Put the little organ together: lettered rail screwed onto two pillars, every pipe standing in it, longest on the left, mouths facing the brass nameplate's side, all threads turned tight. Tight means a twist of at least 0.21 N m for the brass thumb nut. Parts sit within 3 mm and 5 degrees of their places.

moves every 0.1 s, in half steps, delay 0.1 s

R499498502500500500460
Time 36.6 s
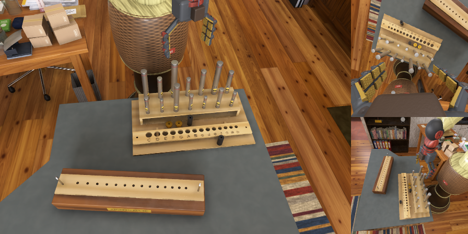C554 R511628411499600501414500448132e485496491

R503514492500514500460
R509538475500536500460
R516568458500558500500
R522590448500570500500
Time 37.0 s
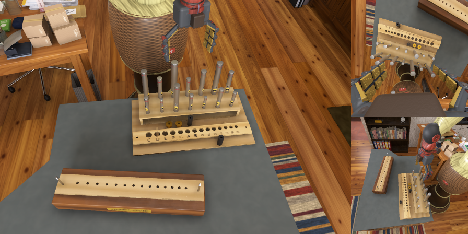C554 R512633408499600501407500464130e487498487

R521608449498568499460
R519614457497560498460
R513618470496548499460
R509620479496534499460
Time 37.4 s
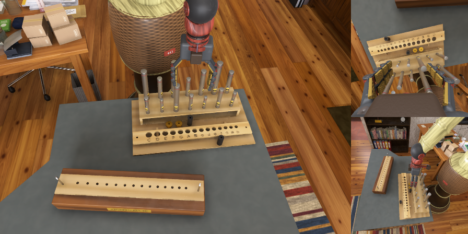C554 R517656397499600502400499509098e493509468

R505620489498520499460
R502618494498510499460
R498604499497504498460
R499584502497500498464
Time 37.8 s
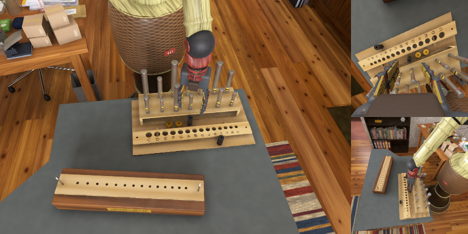C554 R518681395499600502403498523061e499524453

R499558502
R498536503
R499518502
hold
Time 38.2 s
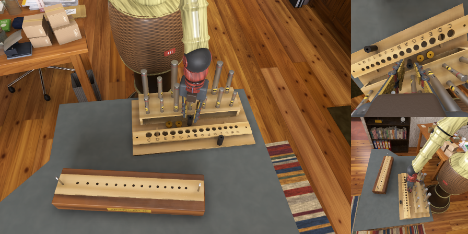C554 R518693395500600501403499522030e501533446

hold
hold
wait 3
R498494503
hold
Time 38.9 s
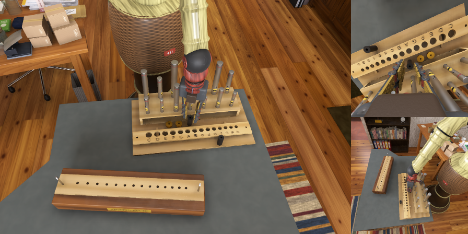C554 R518693395500600501403500522030e501533446

hold
hold
R501508503
R501518503
R501526503
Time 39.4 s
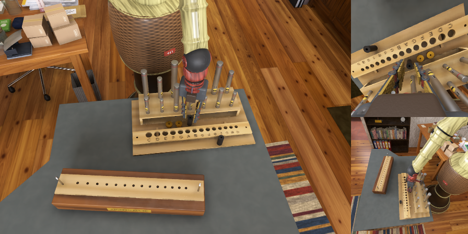C554 R518693395500600501403500522030e501534446

R499524502
R498514503
hold
R499496502
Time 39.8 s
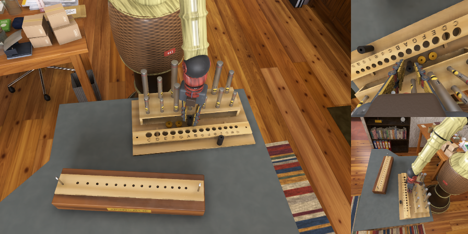C554 R518699395500600501403500522030e502537443

R499498502500500500470
R499498502
hold
hold
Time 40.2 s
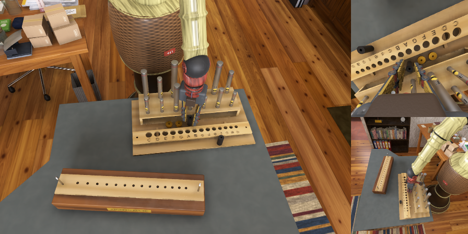C554 R518699395500600501403500522030e502537443

hold
hold
hold
hold
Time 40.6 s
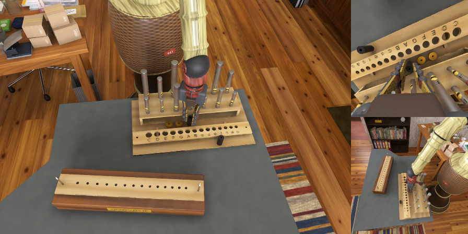C554 R518699395500600501403500522021e502537443

hold
hold
hold
hold
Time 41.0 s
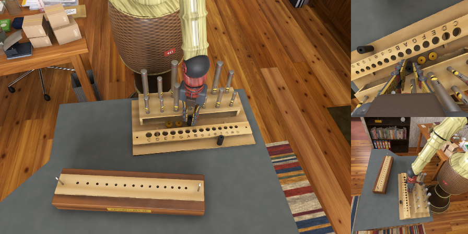C554 R518699395500600501403500522020e502537443

R501462503
R499424502
R492390495
R477384487500498500500
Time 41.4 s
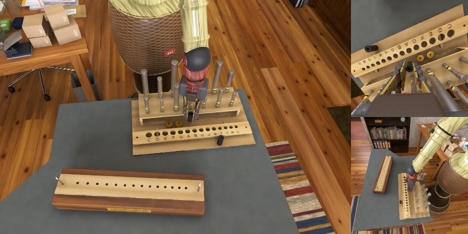C554 R518689395500600500403500522020e500532447

R448400466502494501500
R420426447502492501500
R401458432502492501500
R393476427500490500500
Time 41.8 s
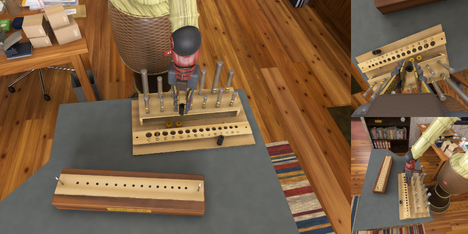C554 R506671387500600500402500518020e492521453

R390486427501490503500
R391486429499490502500
R393484430499490502500
R392486431499490502500
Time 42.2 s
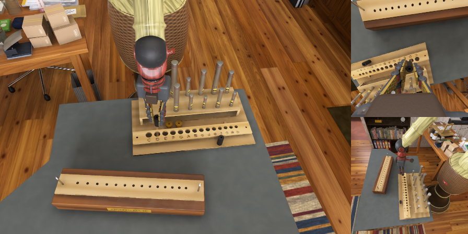C554 R484669372501600501401500511020e481524447

R393484430498490503500
R393486430498490503500
R394484428496490502500
R395484431497490501500
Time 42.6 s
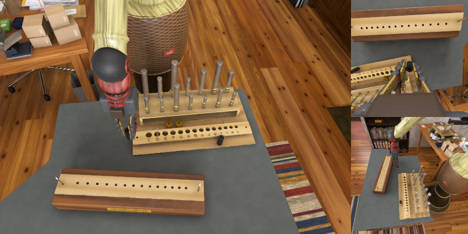C554 R462666357500600501400500504020e470530440

R395484431499488502500
R395484431499488502500
R396486429499490502500
R395486431497490501500
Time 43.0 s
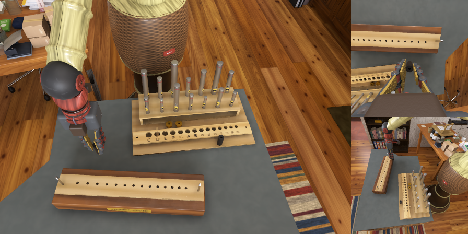C554 R440664342500600502400500496020e459540432

R398486433499490502500
R405486437496492502500
R421492448496492502500
R439500462
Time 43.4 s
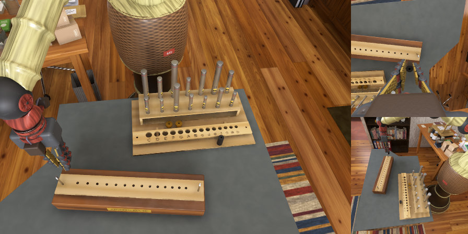C554 R419662328500600501401500489020e448555424

R465508480499496502500
R487514494
hold
R504502505
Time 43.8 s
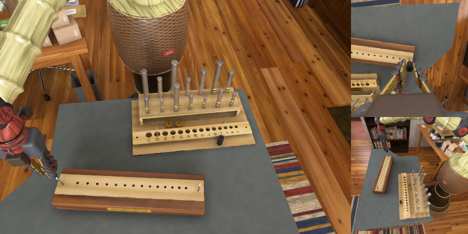C554 R412665324500600501401500487020e443566421

hold
hold
hold
hold
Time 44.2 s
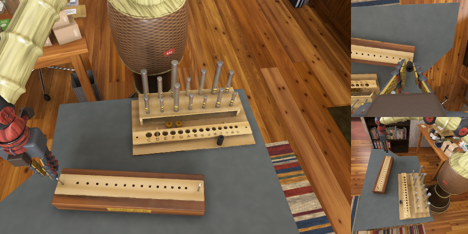C554 R413665324500600501401500487020e443567421

hold
R503494507
hold
hold
hold
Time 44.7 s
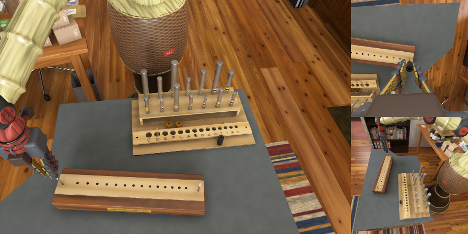C554 R413665324499600501401500487020e443566421

hold
R502504504
R501512506
R501518506
R501516506
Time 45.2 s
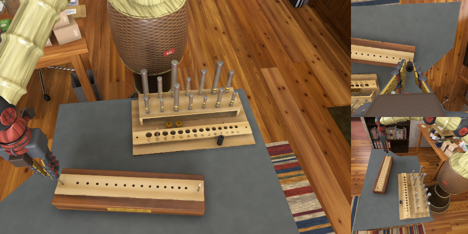C554 R413666324500600501401500487020e443567421

R502508504
hold
hold
hold
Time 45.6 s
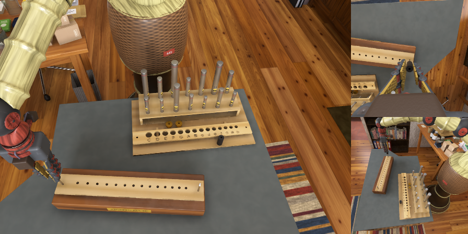C554 R413669324500600501401500487020e443568420

R501514506
R499534504
R499556504
R499558504
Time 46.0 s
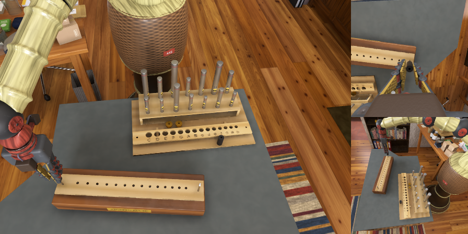C554 R413674324500600501401500487020e443570420

R501544506
R501524506
R502506504
hold
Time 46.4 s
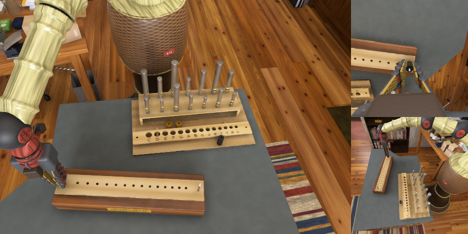C554 R413683324500600501401500487020e443576419

hold
hold
R501496506500500500513
hold
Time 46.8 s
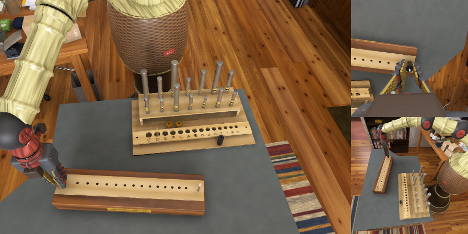C554 R413683324500600501401500487020e443577418

hold
hold
hold
R501496503
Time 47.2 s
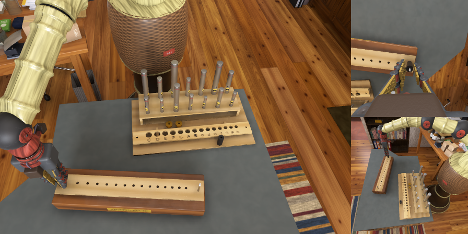C554 R413683324500600501401500487027e443576418

hold
hold
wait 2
R501460506
R504424505
